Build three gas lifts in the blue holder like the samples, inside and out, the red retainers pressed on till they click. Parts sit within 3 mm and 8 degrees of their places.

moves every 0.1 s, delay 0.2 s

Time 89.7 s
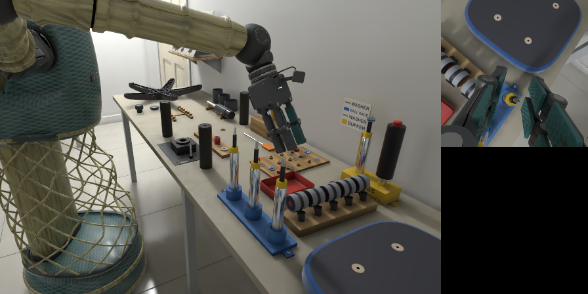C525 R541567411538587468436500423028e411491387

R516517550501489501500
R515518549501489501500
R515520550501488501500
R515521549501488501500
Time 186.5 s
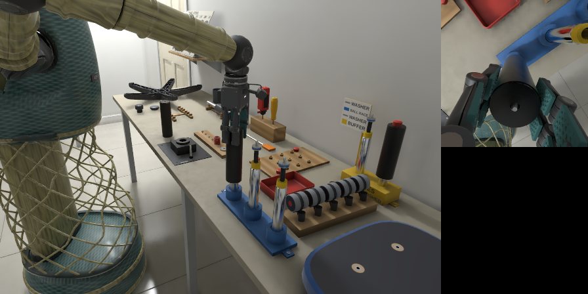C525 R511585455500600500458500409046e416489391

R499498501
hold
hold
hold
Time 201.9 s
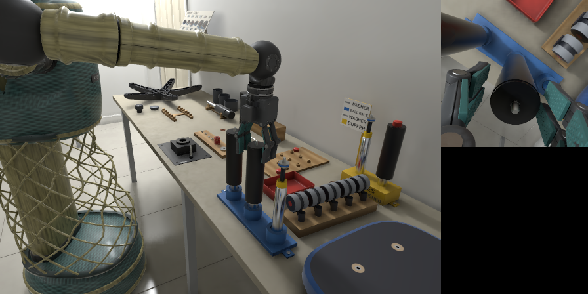C525 R524581430499600500573501432070e414507384

R502473535500499500500
R502481548501499499500
R501485555502499498500e517494514
R501487556502498498500
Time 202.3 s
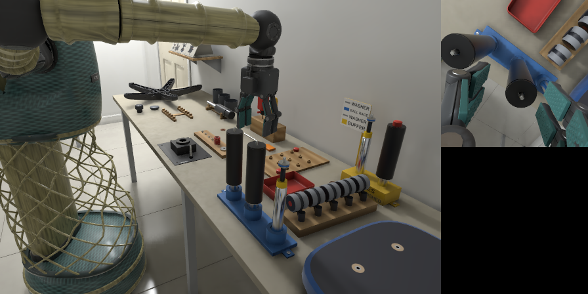C525 R524567442500600501574501433070e418500388

R502490555503497498500
R503491556504497497500
R502493556504498497500
R501494556504498497500
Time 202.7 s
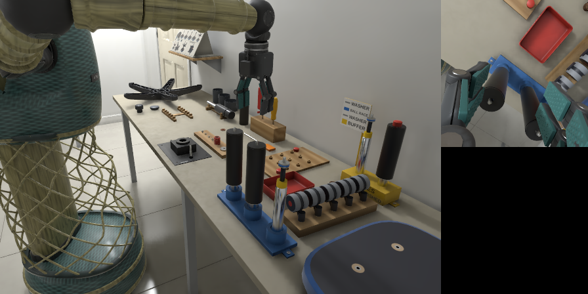C525 R525562466503600504576500435070e426497396

R502495556504498497500
R502496556504497497500
R501496556504497497500e520500522
R501497555504498497500
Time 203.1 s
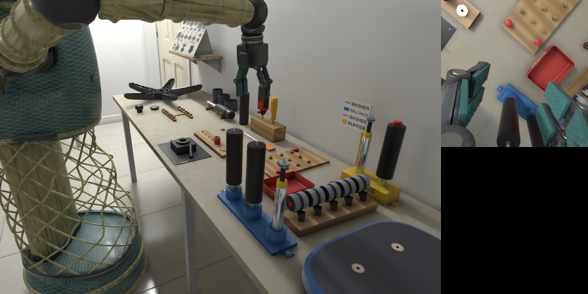C525 R526560491507599510578500438070e435494405

R502498555504498497500
R503499556504497497500
R503499557504497497500
R502499556504498497500
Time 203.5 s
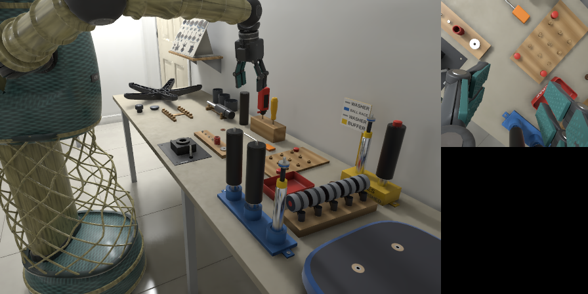C525 R527559516511598515581500441070e444493417

R501500555504498497500
R502500555504497497500
R502500556504497497500
R502501556504498497500e518506533
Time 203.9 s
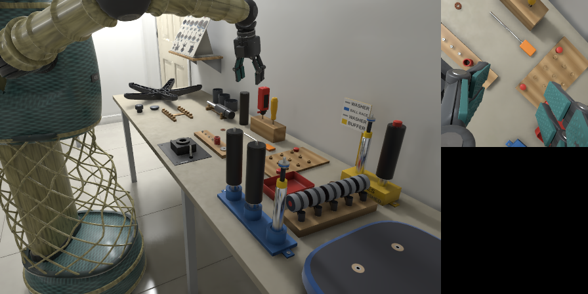C525 R528559541514597521583500444070e453492432

R502503556505498497500e517508533
R502506555505497497500
R502506555504497497500
R502508555504498497500
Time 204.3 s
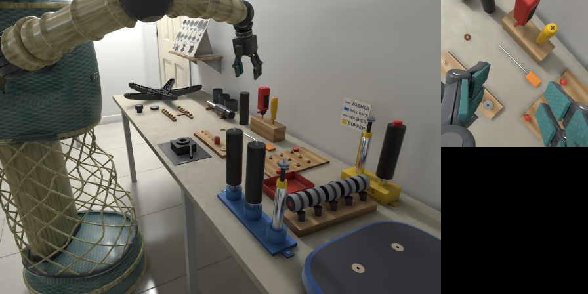C525 R529560566517595528585500447070e461495448

R502510555504498497500
R503512554504498498500
R502515553505498498500
R502518553505497497500
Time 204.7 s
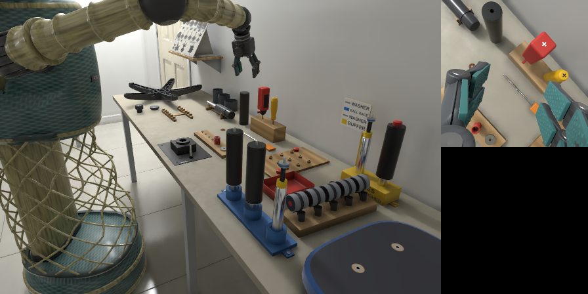C525 R530564591519592533587500451070e467498466

R502519552504498497500
R502522550503498497500
R502526549503498498500
R502529544
